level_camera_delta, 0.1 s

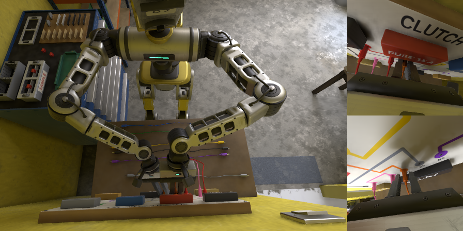R -41 755 -39, 33 64 -70, -90 42 -4, 23. L 9 633 -40, -4 70 -71, -100 -9 -4, 14. Base. Camera 952, 0 93 36, 100 0 0

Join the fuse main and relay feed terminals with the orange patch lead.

R499498503500500500499 L500498504501500499514 B500500500
